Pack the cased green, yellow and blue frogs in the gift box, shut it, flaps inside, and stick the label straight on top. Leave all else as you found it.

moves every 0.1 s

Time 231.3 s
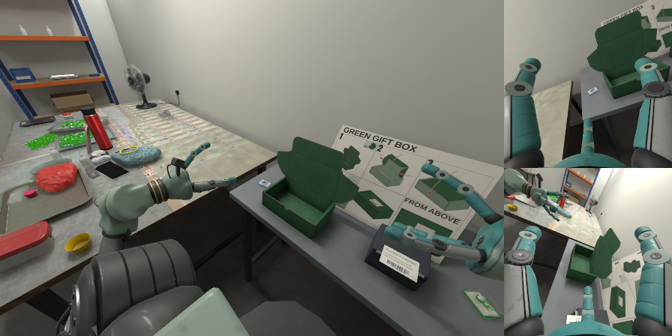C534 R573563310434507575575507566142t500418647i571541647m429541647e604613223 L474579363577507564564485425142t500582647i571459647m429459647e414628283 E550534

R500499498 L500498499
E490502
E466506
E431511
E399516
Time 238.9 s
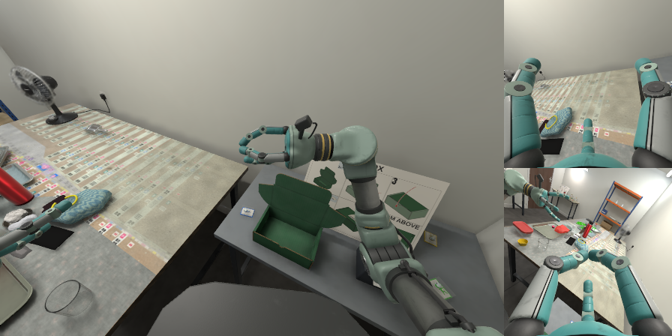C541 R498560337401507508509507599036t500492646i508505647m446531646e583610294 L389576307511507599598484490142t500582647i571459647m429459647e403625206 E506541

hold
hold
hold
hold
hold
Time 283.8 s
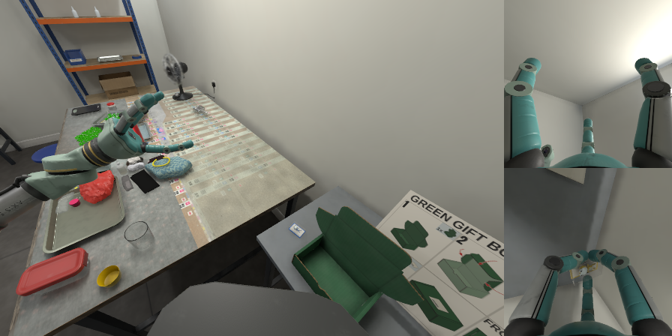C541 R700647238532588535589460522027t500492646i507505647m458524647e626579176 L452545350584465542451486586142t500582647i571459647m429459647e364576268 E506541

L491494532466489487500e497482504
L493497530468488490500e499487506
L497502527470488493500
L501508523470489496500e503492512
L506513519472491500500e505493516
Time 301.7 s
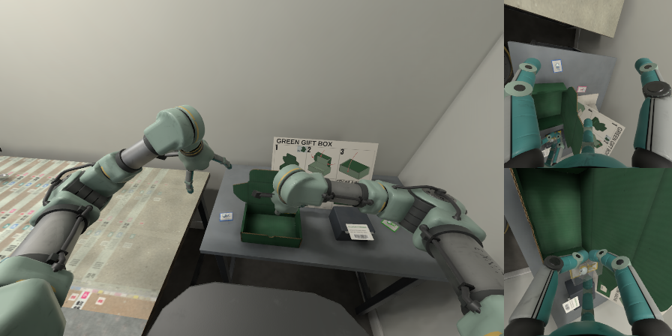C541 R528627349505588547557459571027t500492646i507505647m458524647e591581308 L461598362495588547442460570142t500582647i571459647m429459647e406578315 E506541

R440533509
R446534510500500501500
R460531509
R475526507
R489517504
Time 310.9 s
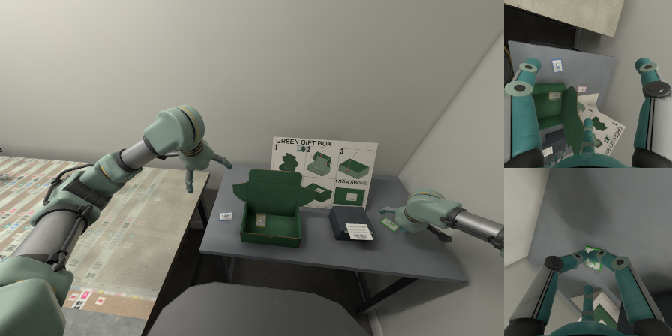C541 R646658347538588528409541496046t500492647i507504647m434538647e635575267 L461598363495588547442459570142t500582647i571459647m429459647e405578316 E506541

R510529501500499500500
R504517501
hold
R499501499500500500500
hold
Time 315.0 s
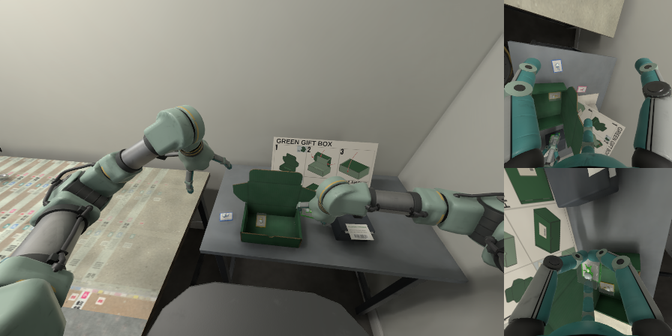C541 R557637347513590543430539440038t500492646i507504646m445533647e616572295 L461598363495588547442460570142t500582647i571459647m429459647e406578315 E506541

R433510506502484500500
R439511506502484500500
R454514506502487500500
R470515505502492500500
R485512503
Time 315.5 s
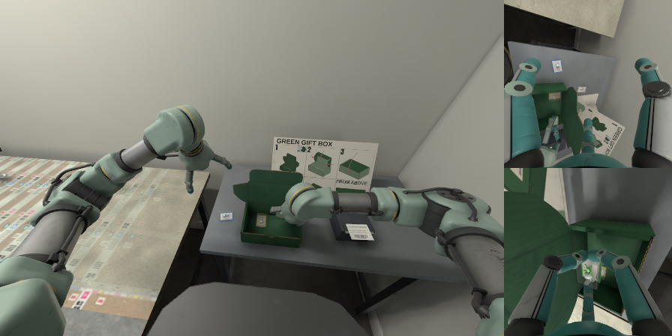C541 R537642350506589546441540430038t500492646i507504646m445533647e601578304 L462598362495588547442460570142t500582647i571459647m429459647e406578315 E506541

hold
hold
hold
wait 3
R502499499
hold
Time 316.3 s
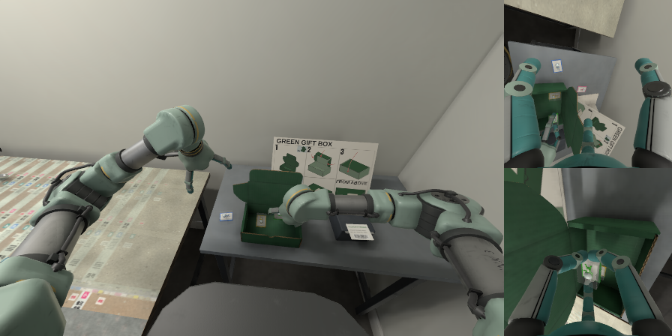C541 R536644350505588547442541430038t500492646i507504646m445533647e599579304 L461598362495588547442460570142t500582647i571459647m429459647e406578315 E506541

hold
hold
hold
R501512501
R501526504
R502539507
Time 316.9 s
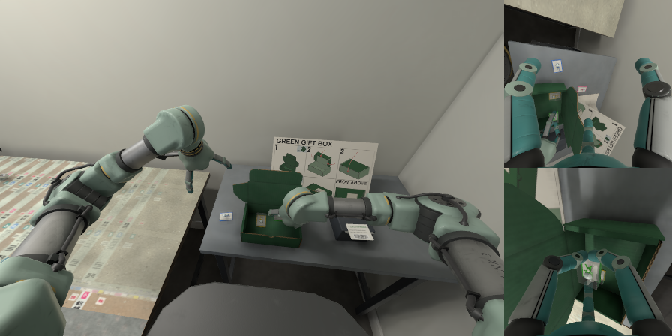C541 R536649351505588547442541430038t500492646i507504646m445533647e599582304 L461598363495588547442460570142t500582647i571459647m429459647e406578315 E506541

R502542508
R502539506500499500500
R501532504
R500520502
R500509500
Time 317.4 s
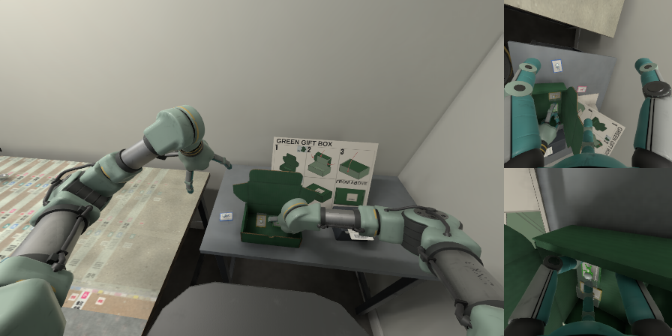C541 R537663354505588546442540429038t500492646i507504646m445533647e596590301 L462598362495588547442460570142t500582647i571459647m429459647e406578315 E506541

hold
hold
hold
Rt500500501i499500501m493504501
Rt500501501i499501501
Rm493504500
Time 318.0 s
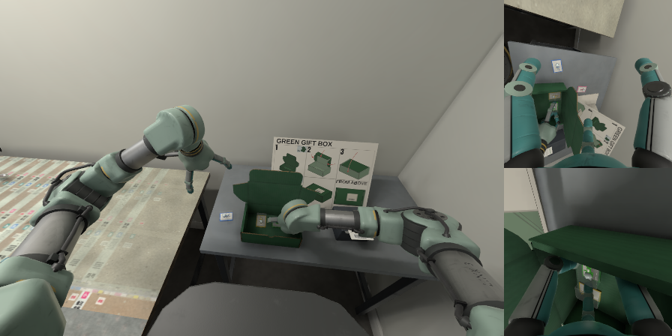C541 R537664354505588546442541429042t500492647i507505647m440536648e596591301 L461598362495588547442460570142t500582647i571459647m429459647e406578315 E506541

Rm492504499
Rt500500499i500499499m495502499
Rm498501499
hold
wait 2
Lt500497500i495503501m504502500
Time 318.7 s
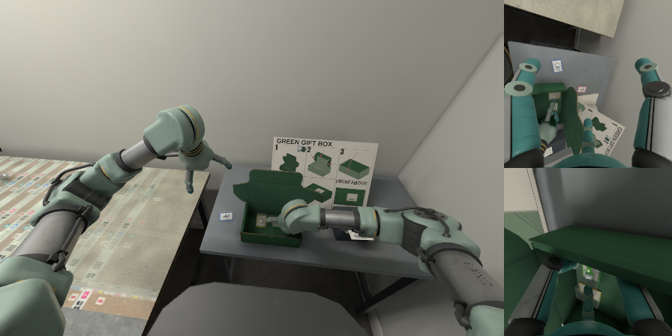C541 R537664354505588547442541429046t500492647i507504647m434539646e596591301 L461598362495588547442460570142t500582647i571459647m429459647e406578315 E506541

Lt500481506i481511506
Lt500467508i478513506m504502500
Lt500467506i478513504
Lt500467501i477513501
Lt500467497i478513499
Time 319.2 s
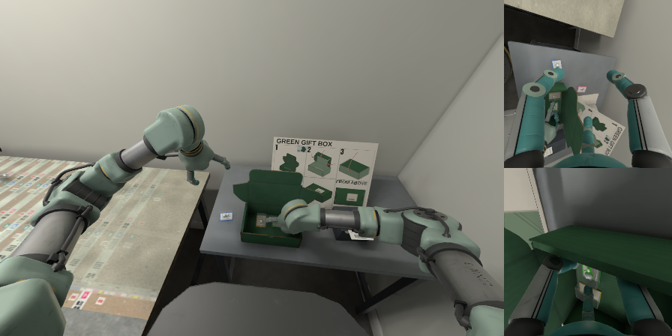C541 R537664354505588547442541429046t500492647i507504647m434539646e596591301 L461598362495588547442460570089t500536654i539477653m434462647e406578315 E506541

Lt500468494i479512498
Lt500477493i482510497
Li483509497
Li484509496
Li488507497
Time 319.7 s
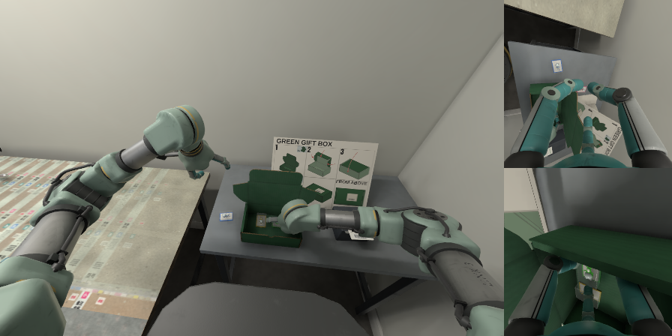C541 R537664354505588547442541429046t500492647i507504647m434539646e596591301 L461598362495588547442460570049t500508647i512493648m434462647e406578315 E506541

hold
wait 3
L501498498
L502498498
hold
hold
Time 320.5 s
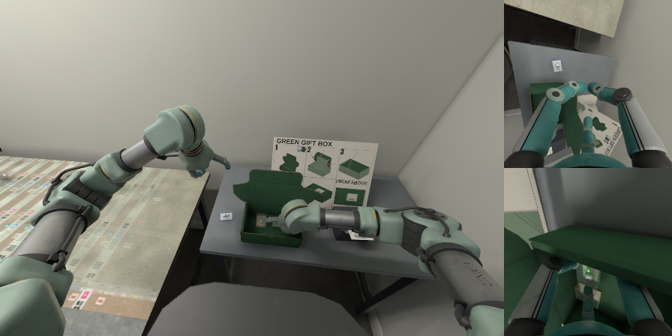C541 R537664354505588547442541429046t500492647i507504647m434539646e596591301 L462598362495588547442460570046t500508647i508495647m434462647e406578315 E506541

hold
hold
R500483495 L502505497e501505499
R500466491 L503513496e500507498
R501447488500501501500 L505522494e499512496
R502439487500502502500 L506527492e499516494
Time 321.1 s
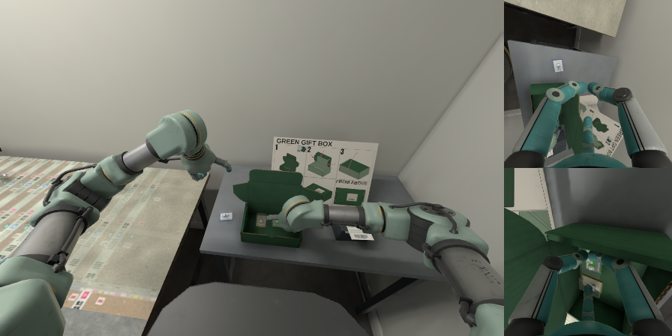C541 R537658352505588547442541429046t500492647i507504647m434539646e598587302 L462600362495588546442460570046t500508647i508495647m434462647e405579315 E506541

R505434488499506505500 L507531491500501500500e502522493
R508432490498509508500 L507533491
R511432492497513510500 L507534491
R513432494497515512500 L507533492
R515432495497516513500 L507533492
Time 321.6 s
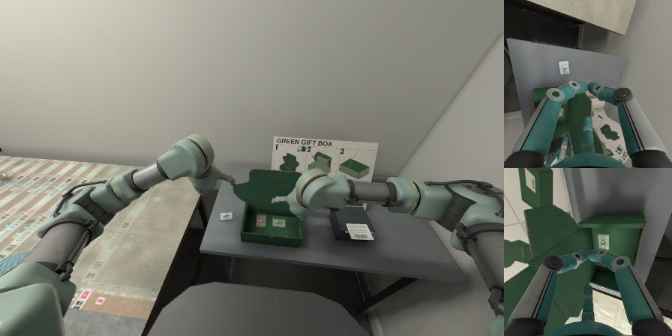C541 R540628348501590544429532437046t500492647i507504647m434539646e606569303 L465615359495588546442460571046t500508647i508495647m434462647e406588311 E506541

R517433497496517514500 L507533492e509534486
R519435501495519515500 L507534491500501500500
R521440507494522517500 L507533491
R522459517493524518500 L506532492
R522481527492525519500 L506529493
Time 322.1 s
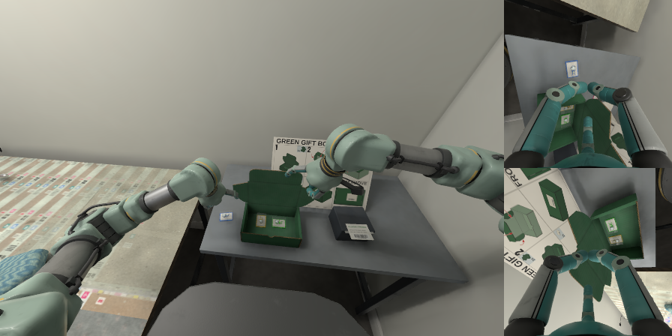C541 R547604350493592539410511458046t500492647i507504647m434539646e615553298 L468630356496589546443460571046t500508647i508495647m434462647e409601306 E506541

R518507535493523517500 L505525494
R514524538494520514500 L504521494
R509530532496513509500 L504516495
R505526523498507505500 L502511496501501500500
R503515512 L501506497
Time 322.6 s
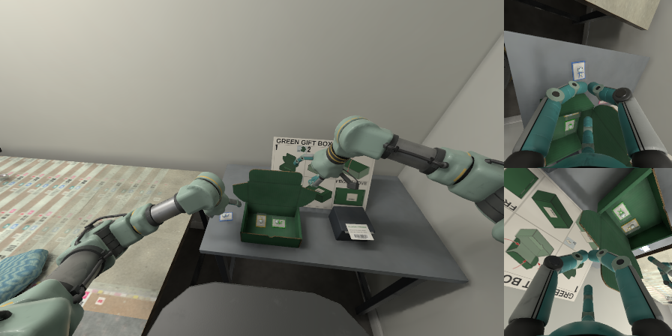C541 R552611363485593534402491482046t500492647i507504647m434539646e615560297 L470639354496588546443460572046t500508647i508495647m434462647e410607302 E506541

R501507505
L500499498
hold
hold
hold
hold
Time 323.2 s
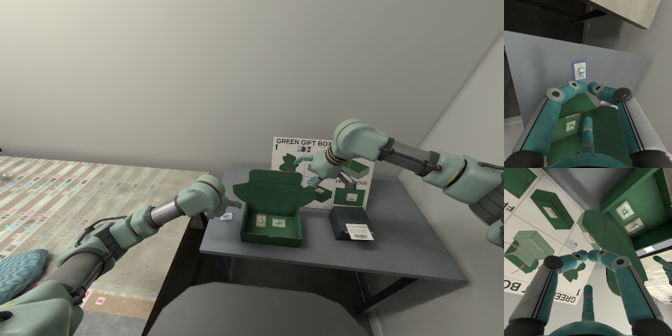C541 R553613365485593534402490483046t500492647i507504647m434539646e614561298 L470639354496588547443459572046t500508647i508495647m434462647e410608301 E506541

L494511504
L488525510500499500500e497512488
L483540515e496516483
L484547516e497517483
L488547514e500514486
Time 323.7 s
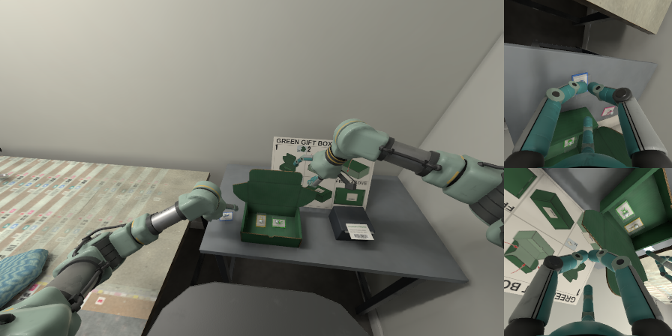C541 R553613365485593534402490482046t500492647i507504647m434539646e614561298 L466650358495588546443460571046t500508647i508495647m434462647e409612297 E506541

L492542511e503512489
L496533508
L498524505
L499514502
L500506500
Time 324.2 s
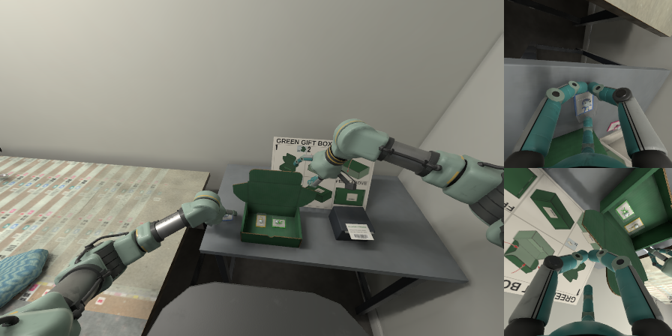C541 R553613365485593534402490482046t500492647i507504647m434539646e614561298 L464664362495588547443459571046t500508647i508495647m434462647e409616293 E506541

hold
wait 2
Lm507504500
hold
Lm507504500
Lm505503499
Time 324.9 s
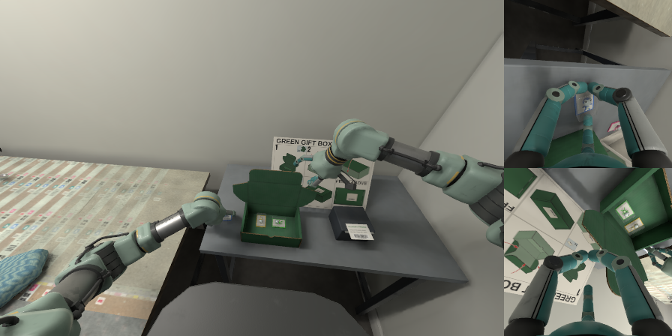C541 R553613365485593534402490483046t500492647i507504647m434539646e614561298 L464664362495588547443459571041t500508647i508495647m441466647e410616293 E506541

Lm504502500
Lm504502500
Li499501499m505503500
Li498501498m506505500
Li497501497m507506500
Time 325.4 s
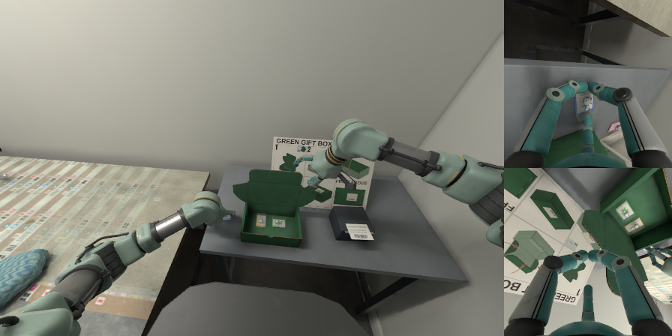C541 R553613365485593534402490483046t500492647i507504647m434539646e614561298 L464664362495588547443459571039t500509647i508496647m444468646e410616293 E506541

Li496501497m507506500
Lt500498499i495501498m508505501
Lt500497499i494500499m509504502
hold
hold
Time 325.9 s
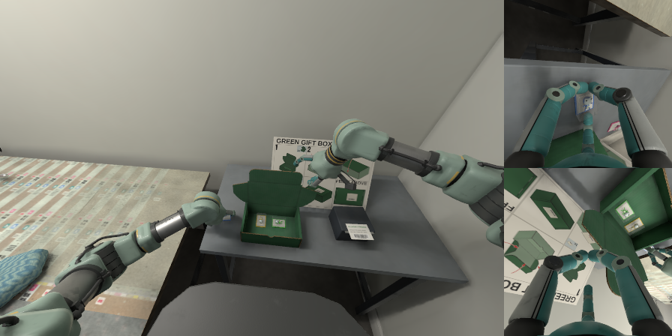C541 R553613365485593534402490482046t500492647i507504647m434539646e614561298 L464664362495588547443459571038t500508647i507496647m445468647e410616293 E506541

L501483498
L504466497
L512451493500502500500
L522446488500503500500
L534449484500505500500
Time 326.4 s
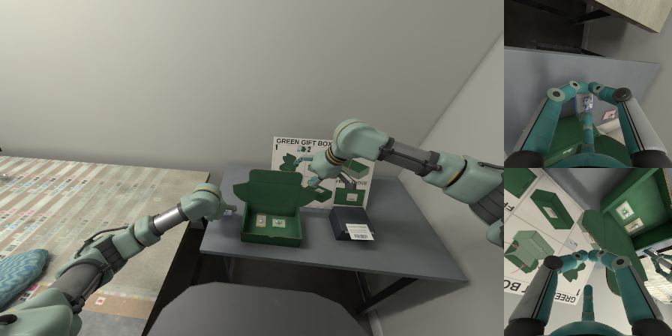C541 R553613365485593534402490482046t500492647i507504647m434539646e615561298 L467652360496588547444459572038t500508647i507496647m445468647e410613297 E506541

L543456482500506500500
L551466482499506501500
L557475483499506500500
L562484486500506500500
L564491488500505500500e556502515
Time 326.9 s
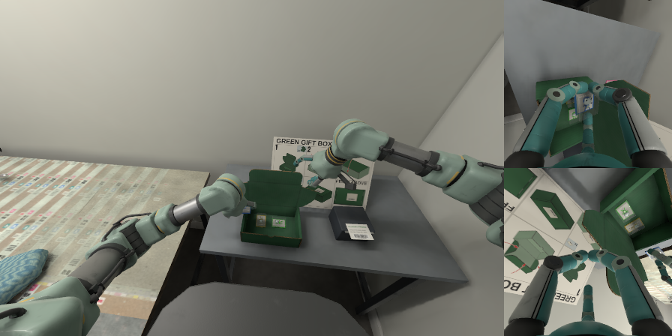C541 R553613365485593534402490483046t500492647i507504647m434539646e614561298 L488639354500588547450460577038t500508647i507496647m445468647e424610306 E506541

L565497490500505500500e559503511
R499498498 L564500491500505500500e558503507
L561504494500506500500e554502504
L556507496501506500500
L542512498500505500500
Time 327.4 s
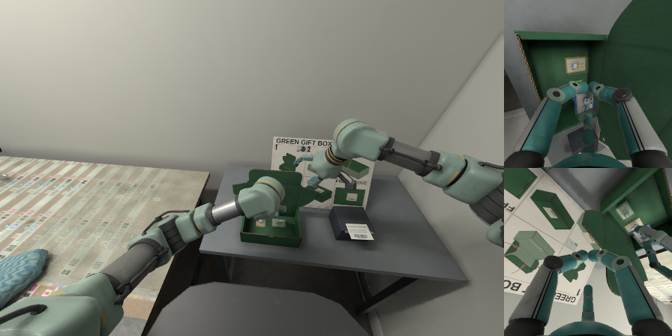C541 R553613365484593534402490483046t500492647i507504647m434539646e614561298 L513640352503589546456460580038t500508647i507496647m445468647e447611309 E506541

L526514500
L511511500500502499500
hold
hold
hold
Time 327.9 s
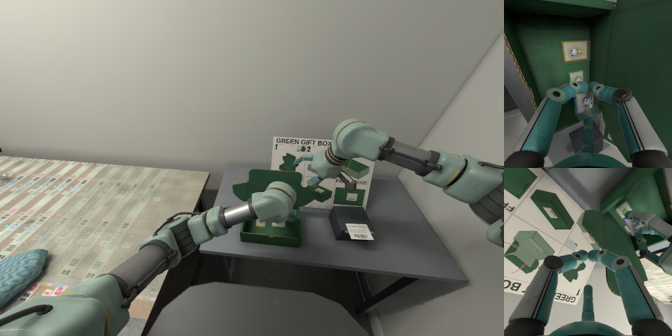C541 R553613365485593534402490483046t500492647i507504647m434539646e614561298 L520644352505589546459460582038t500508647i507496647m445468647e452612309 E506541

hold
hold
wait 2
L498498499
L497498499
hold
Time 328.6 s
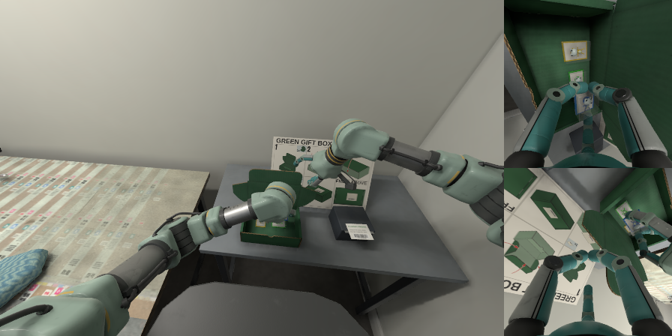C541 R553613365484593534402490483046t500492647i507504647m434539646e614561298 L520644352505589546459460582038t500508647i507496647m445468647e452612309 E506541

hold
hold
L499509503
L500520506
L500530509501500500500
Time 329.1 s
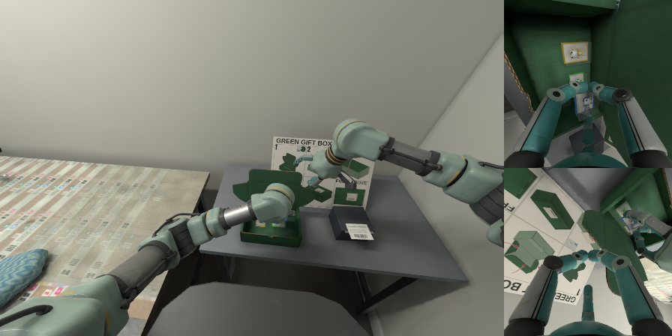C541 R553613365484593534402490482046t500492647i507504647m434539646e614561298 L520648353505589546458460582038t500508647i507496647m445468647e451612308 E506541

L500532509
L500528507
L499523504
L499513502
L499506500
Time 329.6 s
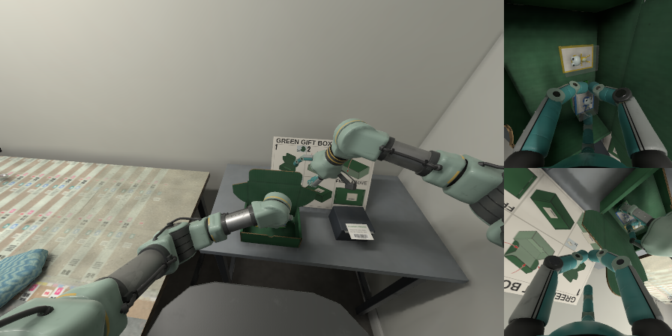C541 R553613365484593534402490483046t500492647i507504647m434539646e614561298 L520658356505588547459459581038t500508647i507496647m445468647e451614306 E506541

L499501499
hold
hold
hold
Lt500499499i499499499m493496500
hold
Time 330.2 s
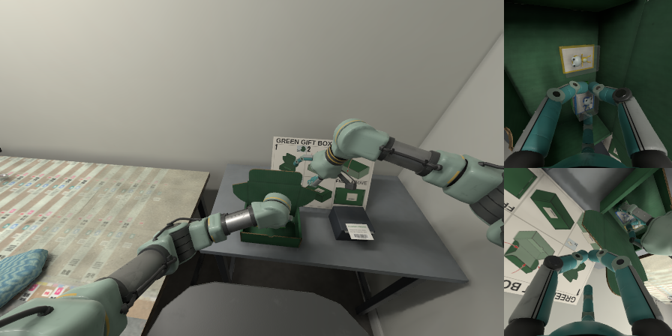C541 R553613365484593534402490482046t500492647i507504647m434539646e614561298 L520658356505588547458459581039t500508647i507496647m443467647e451614306 E506541

Lm493496501
Lm493496500
Li500501500
Lm498499499
hold
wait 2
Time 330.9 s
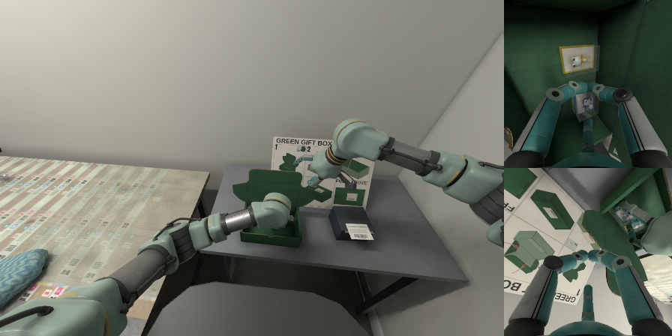C541 R553613365484593534402490483046t500492647i507504647m434539646e614561298 L520658356505588547458459581046t500508646i507495647m434462647e451614306 E506541

L498482495
L497465491
L495447488500499499500
L491439488499497498500
L484435491498493495500
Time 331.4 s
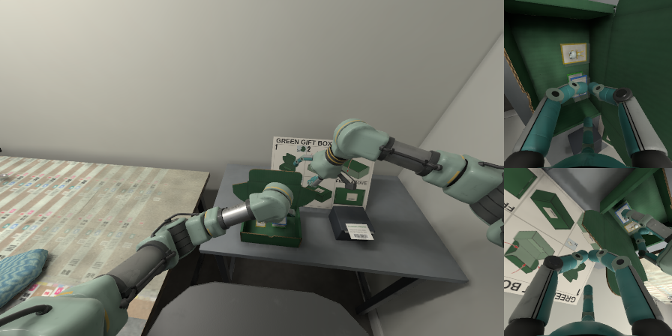C541 R553613365484593534402490482046t500492647i507504647m434539646e614561298 L519643353506588547456460581046t500508646i507495647m434462647e450612308 E506541

L478435495496490492500
L473436498495487490500e476461527
L469437500494485489500e464442535
L465438501494484488500e455432535
L462440503493483488500e454437526
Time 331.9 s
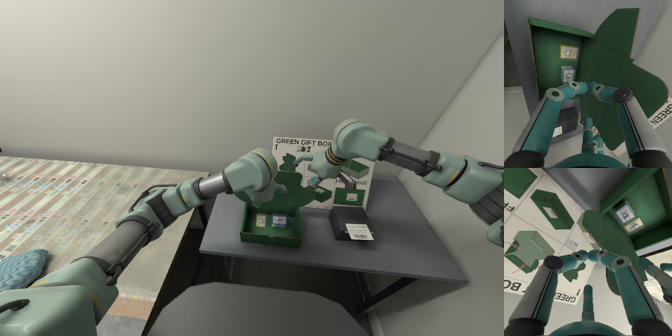C541 R553613365484593534402490482046t500492647i507504647m434539646e614561298 L508618352511590543437473573046t500508646i507495647m434462647e440596319 E506541

L459443506492481487500e455447516
L458448512490479485500
L460465522489476484500
L465485531488475483500
L475509538488477485500
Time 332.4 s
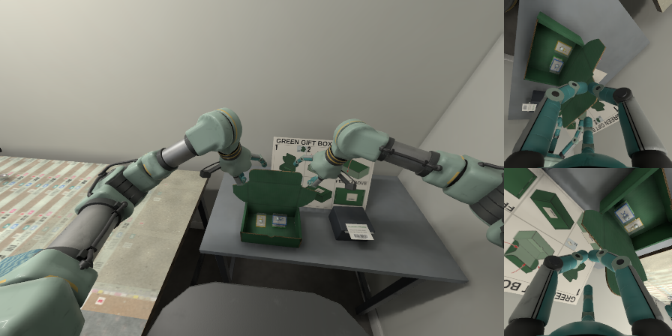C541 R553613365485593534402490482046t500492647i507504647m434539646e614561298 L493603360518592534414498551046t500508646i507495647m434462647e423580322 E506541

L485525539490480487500e504531490
L494530533494487492500e513532491
L498526524497493496500e515527493
L499515513
hold
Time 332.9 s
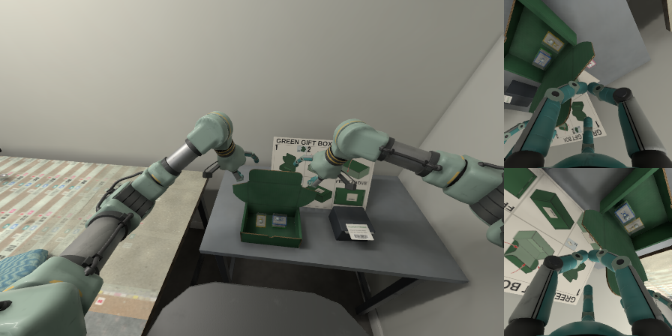C541 R553613365484593534402490483046t500492647i507504647m434539646e614561298 L490613371522593530408510538046t500508646i507495647m434462647e425590319 E506541

hold
L500499499
L500499499
hold
R499499499t500481500i516509500m543475500 Lt500519500i516491500m543525500
R499501499 L500500499
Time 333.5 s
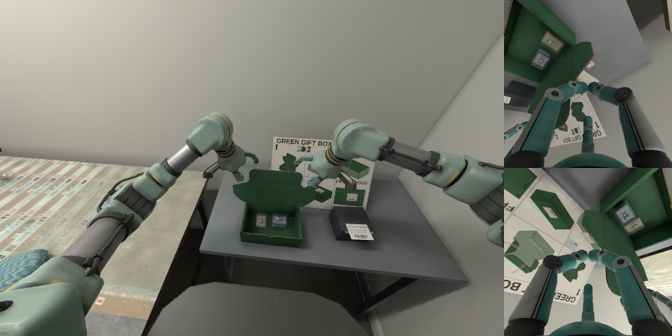C541 R553613365485593534402490482044t500487647i510506647m444533649e614561298 L490613372522593530408509538044t500512647i510494647m443467649e426591318 E506541

R498502499 L500501499
R498503499 L500502499
R498502500t500499500 L501502499
R499502500500501500500m501499500 L501503499
R499509499 L501510499
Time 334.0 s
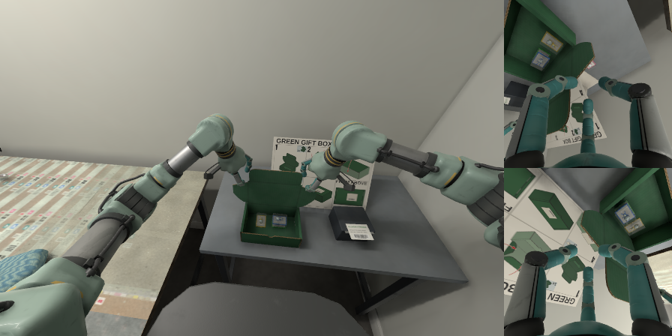C541 R552614365485593534402490483038t500473647i523513647m477514647e614562298 L491614372522593530408509538038t500527646i523486647m476486647e426592318 E506541

R499522499 L500522499
R499530499500502500500 L500529499500498499500
R499529499499506502500 L500529499499494498500
R498519499499511504500 L501520499498489496500
R497509499498516506500 L502509499497483494500
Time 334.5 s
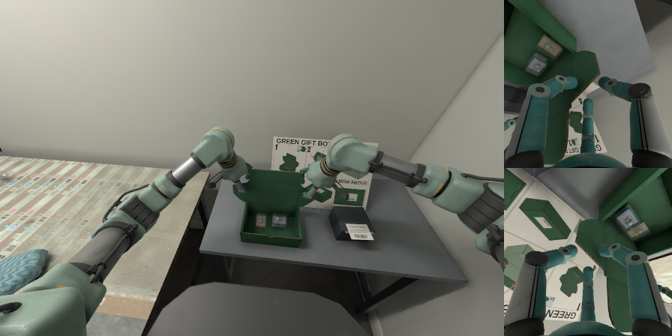C541 R552624365485593534401488489038t500473647i523513647m477514647e613568298 L491624372522593530406512533038t500527646i523486647m476486647e427598315 E506541

R496501500497520507500 L503501498496479493500
R496498500497522508500 L503497498495477493500e507502500
R497497499496523508500 L501497498494477493500
R499498497496523509500 L499498497494477492500
R500498495496523509500 L498499496495477492500
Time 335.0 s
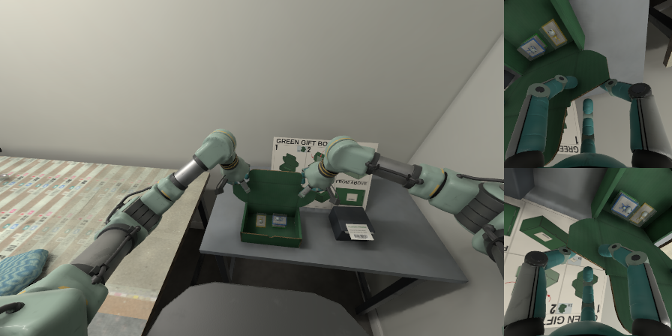C541 R551625365485593534404478519038t500473647i524513647m477514647e612568298 L492625372522593531403522502038t500527646i524487647m476486647e428599315 E506541

R501499494497523509500 L497499495495477492500
R500499494497523508500 L497499494495477492500
R500499494497523508500 L497499494494477492500i498499500
R500499494496523508500i498501499 L498499494494477492500
R500500494496523509500 L498500494494477492500t500500501i496498499
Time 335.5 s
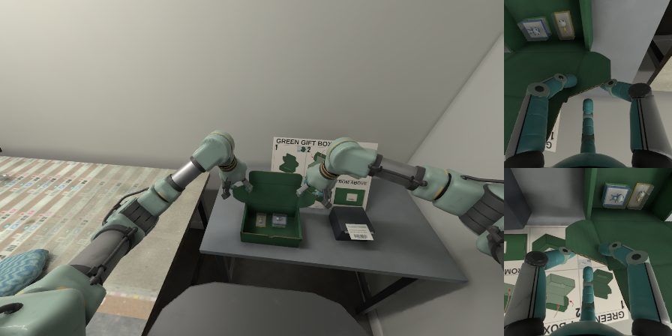C541 R552625364485593534419469549039t500473647i526513647m477514647e614568297 L491625370522593531410532469039t500527646i526487647m476486647e426600314 E506541

R499500494496524509500i496502499 L499500494495477492500i495498499e501505498
R499500493497524509500 L499501493495477492500e501506497
R498501493497524509500i495501499 L500501493495477492500t500501500i494499498e502506497
R498501494497523509500 L501501493494477492500
R497501494496523509500 L502502494494476492500i494499498
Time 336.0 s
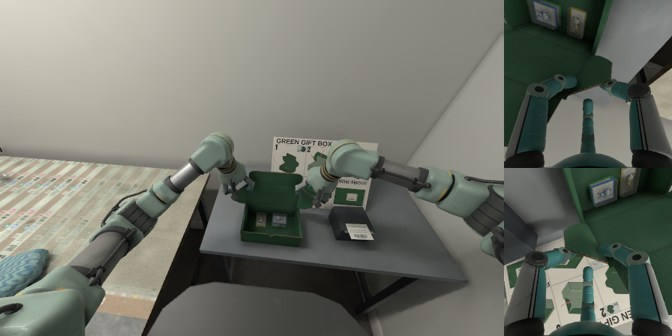C541 R552625361485593534444464574039t500473646i525514647m477514647e615568297 L490625368522593531429537440038t500526646i525486647m476486647e425601314 E506541

R496502494496523509500 L502502494495476492500
R495502494497523509500i496501499 L502502494495476492500i495499499
R494502494497523509500 L503502493495477492500
R494502494497524509500 L504502493495477492500
R492502494496524508500i497501500 L505503492495477492500i497499500
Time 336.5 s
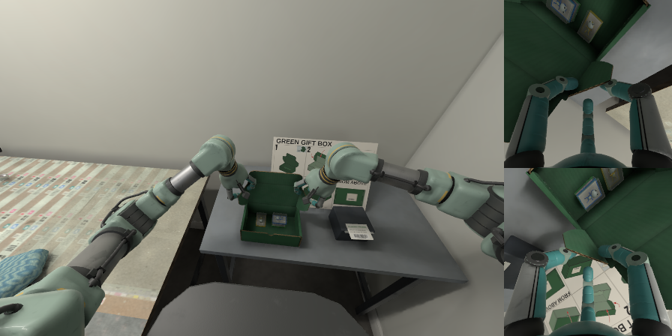C541 R550626359485593534475463590037t500474646i522513646m477514647e615568297 L492626366522593530457537418037t500527646i521487646m476486647e425601313 E506541

R490502495497523508500t500499501 L507503493495477492500t500502501e507507498
R488502496497522508500i499501500 L510502493495478492500i499499501
R488501497497519507500t500498501 L511500494496480493500i500499501
R489500497498516506500i502501501 L510499495496484495500i502499501
R493499498499508503500 L505499497498492498500
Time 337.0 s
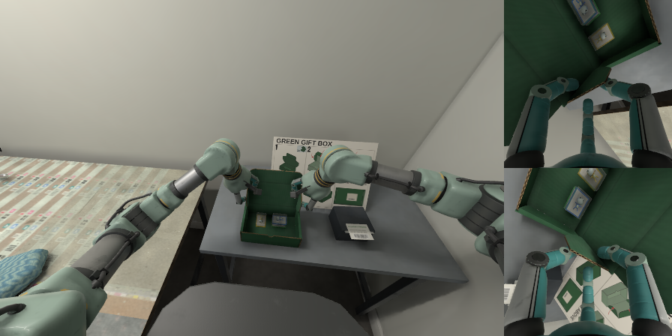C541 R546627358485593534506467594035t500474647i520513646m477514647e613569298 L495627363522593531487534407036t500527647i520487646m476486647e427602313 E506541

R498498498501498499500t500498500i503501501 L500498498500502501500i503499500
R503497499502489496500 L496497499503511503500i503498500
R506497499502484494500t500498500i503501500 L493497500504516505500i503499500
R508495499503481493500i501500500 L492495501505519506500
R508493499503480493500 L491493502505520507500i501501500
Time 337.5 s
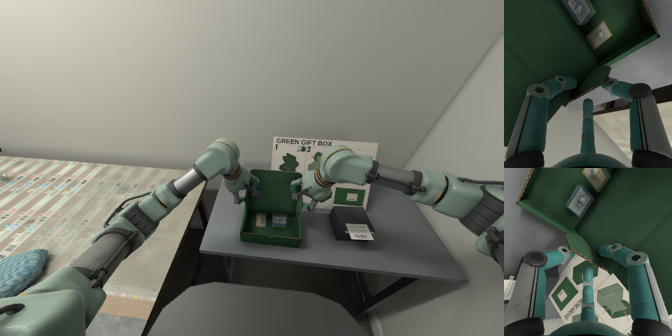C541 R547627358485593534494465593039t500471647i523514647m477514647e614568297 L494627363522593531474536410039t500528647i523486646m476486647e426602313 E506541

R509490500504479492500 L491490502505521507500t500499500i500501500e497497501
R508488500503479492500t500501500 L491489502505521507500t500499499
R508482498503482493500 L490482500505518506500
R509473494502487495500t500502500 L489473496503513504500t500499499
R509467491 L488466493502507502500
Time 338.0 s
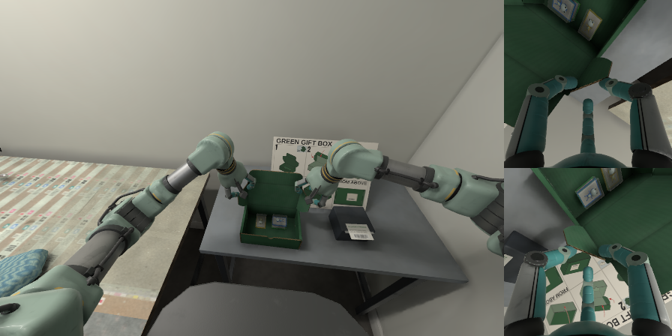C541 R551621357485593534466463586039t500472647i523514647m477514647e616565295 L490621364522593531448538423039t500527646i524486646m476486647e423598314 E506541

R508467490 L490467491
R505475491 L492475492
R503485494500499500500
hold
R500498499
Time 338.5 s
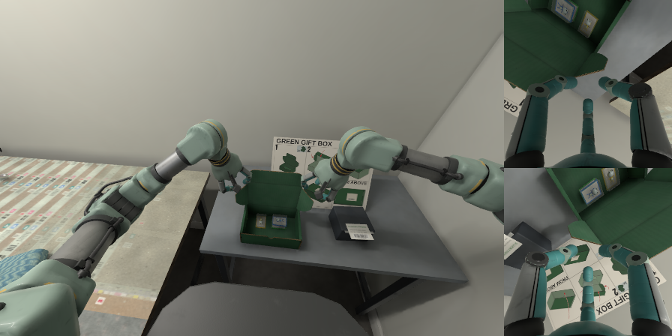C541 R553612355485593534463462585038t500473647i523514647m477514647e619559294 L488613362522592531446538425038t500527646i523486646m476486647e419591316 E506541

hold
R499499499
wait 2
L500498499
R498499499
hold
